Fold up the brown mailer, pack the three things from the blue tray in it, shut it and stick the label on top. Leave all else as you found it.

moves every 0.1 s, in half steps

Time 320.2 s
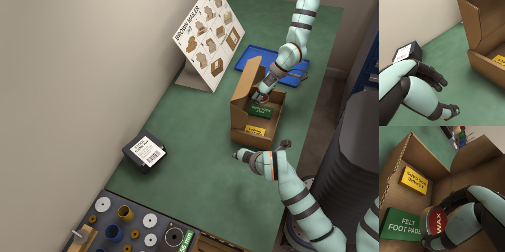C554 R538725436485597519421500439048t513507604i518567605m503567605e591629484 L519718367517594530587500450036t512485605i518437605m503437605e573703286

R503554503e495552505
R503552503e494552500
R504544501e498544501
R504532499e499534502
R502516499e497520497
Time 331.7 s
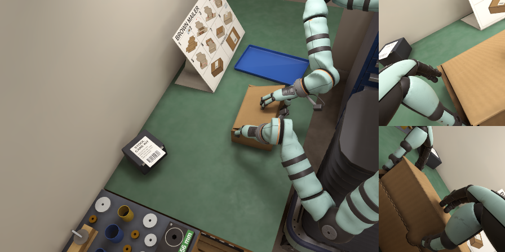C554 R547722421476597510403475506057t513507604i518578605m503575605e586647479 L525728397513594532595498468081t512509604i517411604m503413605e571713312

R508502500488502470500t500507500i500494501m500496500 L504490499i501505502
R508506500486498469500t500507500i500493501 L503476497t501496501i500503501m500501500
R506508500486496469500t500497500i500497500m500497500e505474505 L500464494t503491503i500504501m500503500
R504510499487494471500t499494500i500497500 L498464491t503499501i500498500m501500500
R502512499491494479500 L500478494t502502500m500499500
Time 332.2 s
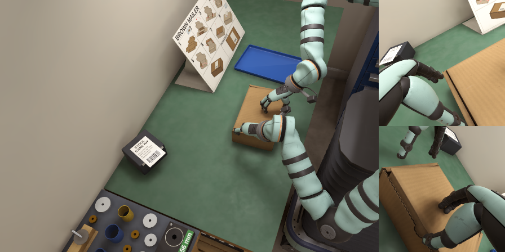C554 R549725421504600498400504505051t513509605i518572605m503573605e588640481 L525722395512594532595499468077t512505605i518417606m503414605e570713312

R500512500495498488500t500497500m501499500 L501490498
Ri500501500m501499500
hold
hold
R504478499t500503500i500497500m500496501 L466484488501504511500t500497501i500505501m500503500
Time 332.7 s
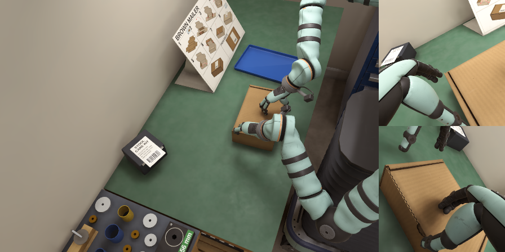C554 R549726421509600496401509504054t513506605i518572606m504572605e588640481 L525721395512594532595499468081t512508604i518413605m503413605e569713312

R504456499t500509500i500492500m500491501 L430470476500508521500t500492501i500511501m500509500
R501444498t500512500i500489500m500488500 L419466471501510525500t500489500i500513500m500512500
R501444498t500511500i500489500m500487500 L417466470501510525500t500490500i500510500m500512500
R502446501t500510500i500487500m500487500e509450498 L416464472501510525500t500491500i500510500m500512500
R502442501t500510500i500488500m500494500 L418466473502510523500t500490500i500512500m500512500
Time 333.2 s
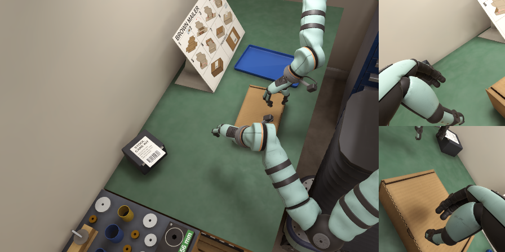C554 R549713420509600496401509504026t513519605i518558606m504556606e590629482 L502713388494594533589519460055t513496605i518429606m503428605e560704304

R502434501t500510500i500493500m500494500 L418466473502510523500t500490500i500511500m500512500
R502426499t500502499i500497499m500497499 L418464473501510525500t500491500i500511500m500512500
R502434499t500505498i500494498m500495498 L420466473501510525500t500490500i500506500m500505500
R504450501t500501500i500498500m500499500 L419466471501508525500t500496500i500502500
R504472501t500505500i500497500m500499500 L419466471501508525500t501492498i500508498m500505499
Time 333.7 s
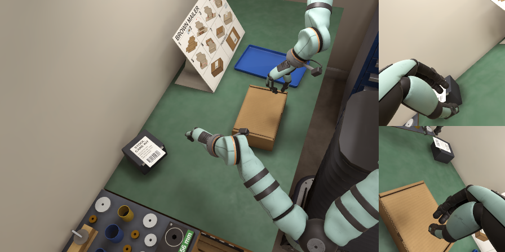C554 R549696420509600496401509504009t513528604i518548605m504549605e594615482 L478704379477591535578539451028t513482605i518442606m503441606e552695299

R502490501t501507499i500496499m500498500 L420466473501510525500t500498500i500502500m500503500
Rt500501500i500502500m500501500 L420466473501510525500t500495499i500504499m500502499
Rm500501500 L420468473501510525500t501487497i500507498m500503499
L434472477502508521500t500498500i500499500m500501500
L451476482501506517500t500502501i500496501m500499501
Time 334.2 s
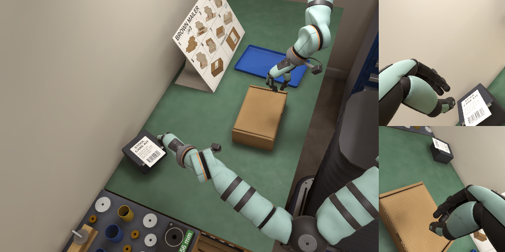C554 R549695420509599496401510504008t513530604i518550605m504550605e595615482 L455696372461583539563555445012t514472603i518450604m503446605e544684298

R504496501 L474484490
R504496501500498500500
hold
R504498501500500500500
hold
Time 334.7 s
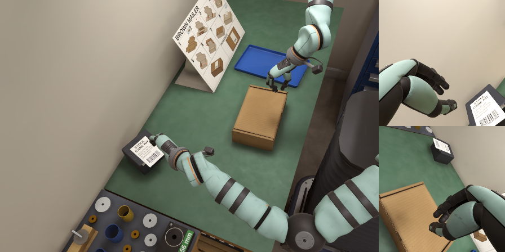C554 R549695420510599496401510504008t513529604i518550605m504550605e595614482 L452694370458582539560557445020t513477605i518444605m503444606e542682298

hold
hold
L506496502
hold
L506496502
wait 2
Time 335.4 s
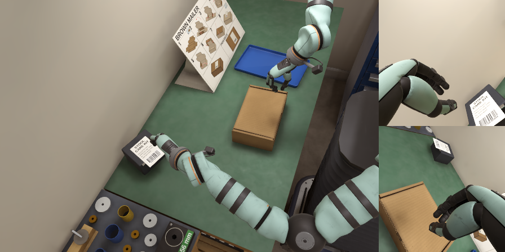C554 R549695420510599496401510504008t513529604i518550605m504550605e595614482 L452694371458582539560557445020t513477605i518444605m503444606e543682298

R501502502 L501502502
R501516502e495532509 L501518502e496514501
R502534501e494560515 L504534501e493528494
R502546501e489572516 L502546501e492538491
R501548502e489570516 L501548502e491536493
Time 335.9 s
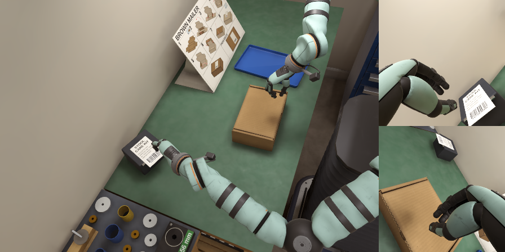C554 R548704420510599497401510504008t513529604i518550605m504550605e593625484 L452704371458582539560557444020t513477605i518444605m503444606e542688297

R502542501e490562512 L502540501e491532493
R504534499500500500500e491554510 L504532501e492530491
R506526500e493548510 L506522500e488526490
R504512499e497536510 Le488516490
Re498518506 L504494501
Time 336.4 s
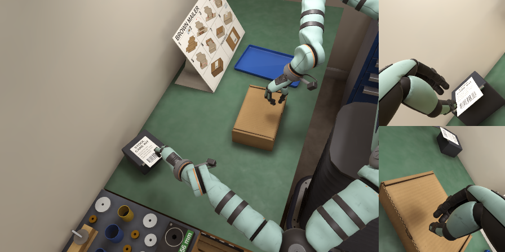C554 R549712420510599496401510504008t513529604i518550605m504550605e591639487 L452712371458582539560557445020t513477605i518444605m503444606e540696294

hold
R504496501
hold
hold
L499512504506500508500
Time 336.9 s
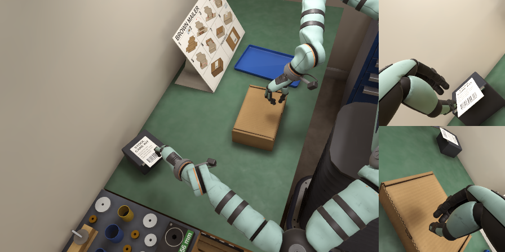C554 R549712420510599496401510504008t513529604i518550605m504550605e591640487 L452711371457581540560558445020t513477605i518444605m503444606e540695293

L496530507516502517500
L496540515523504523500e496494501
L494546515524500526500
L489546501524498526500e464448517
L488542499524500526500e475486537
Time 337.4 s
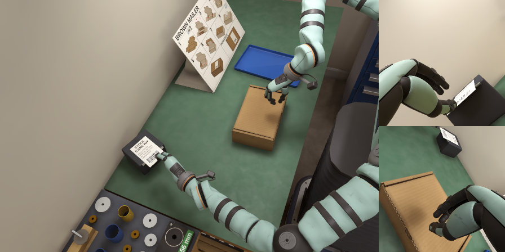C554 R549712420510599497401510504008t513529604i518550605m504550605e591640487 L449722373443562553545578457020t513477605i518444605m503444606e537691295

L488536513519502520500e485522554
L484530527513502512500e484528564
L479516529507500506500
L477506529
L483500522
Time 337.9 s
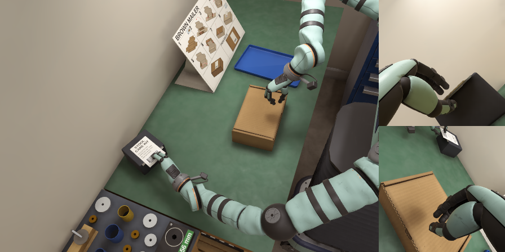C554 R549712420510599496401510504008t513529604i518550605m504550605e591640487 L442729380438550560536587465020t513477605i518444605m503444606e532695309

hold
hold
hold
hold
Lt500496500i500503500m500504500
Lt500494500i500505500m500506500
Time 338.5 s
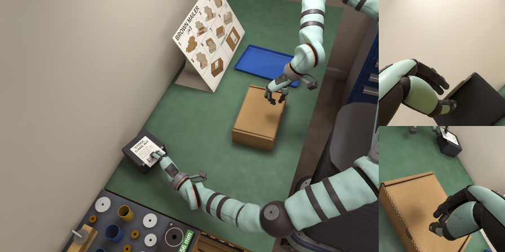C554 R549712420510599496401510504008t513529604i518550605m504550605e591640487 L441729380437550560536587465019t513476605i518445605m503445606e532695311

Li500505500
Lt500495500i500505500m500506500
Lt500495500i500505500m500506500
Lt500495500i500505500m500506500
Lt499495500i500506500m500506500
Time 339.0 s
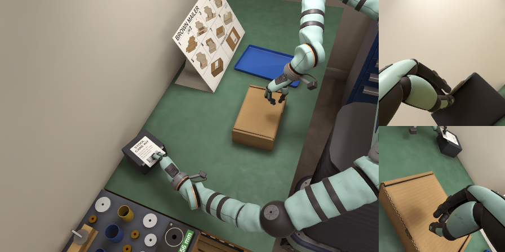C554 R549712420510599496401510504008t513529604i518550605m504550605e591640487 L441729380437550560536587465003t513468605i518453606m503453606e532695311

Lt499495500i500506500m500501499
Lt501492497i499505498m500504498
Lt503480491i499511494m501508495
Lt504471483i498518489m501512493
Lt504472483i498519489m501513493
